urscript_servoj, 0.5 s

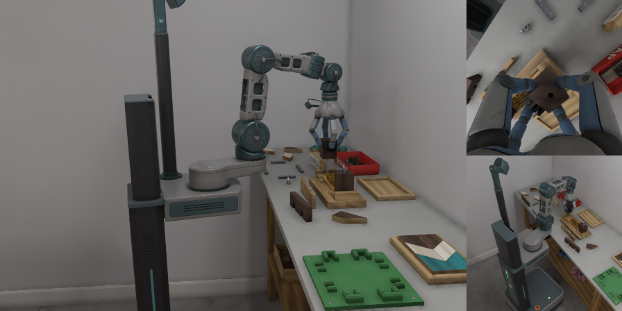R joints -10 4 0 109 1 71 15, 539 59 1037, 0 0 -100, 99 -17 0, 49, tips 0 -34 157, 43 0 157, 0 34 157, -43 0 157. Torso joints 583. Base. Camera -193 -1597 1407, 21 95 -22, 98 -22 -3
servoj([-0.1773, 0.0761, -0.0033, 1.9022, 0.0140, 1.2472, 0.2575])
rq_move(177)
set_thumb([0.000, -0.034, 0.157])
set_index([0.043, 0.000, 0.157])
set_middle([0.000, 0.034, 0.157])
set_ring([-0.043, 0.000, 0.157])
set_torso([0.583])
set_base([0.000, 0.000, 0.0000])

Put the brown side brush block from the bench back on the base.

servoj([-0.1781, 0.0798, 0.0638, 2.0439, 0.0080, 1.0377, 0.2611])
rq_move(201)
set_thumb([0.000, -0.026, 0.155])
set_index([0.029, 0.001, 0.154])
set_middle([0.000, 0.018, 0.151])
set_ring([-0.030, 0.001, 0.153])
set_base([0.000, 0.000, 0.0002])
